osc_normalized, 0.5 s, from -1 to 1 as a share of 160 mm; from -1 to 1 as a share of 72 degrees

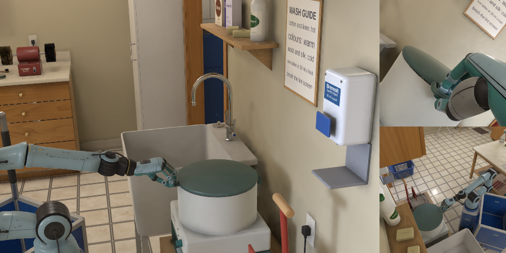R 538 354 373, 41 41 -82, 58 58 58, 0, tips 16 49 147, 25 65 150, 5 64 148, -15 68 145, -34 63 130. Camera 1566 -1028 1210, -52 78 -33, 84 55 -3

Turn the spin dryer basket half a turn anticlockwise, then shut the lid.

[0.000, 0.000, 0.000, 0.000, 0.000, 0.000, 0.69, 0.004, -0.070, 0.007, 0.001, 0.071, 0.001, 0.000, 0.064, 0.008, 0.002, 0.066, 0.001, 0.005, 0.069, 0.000]
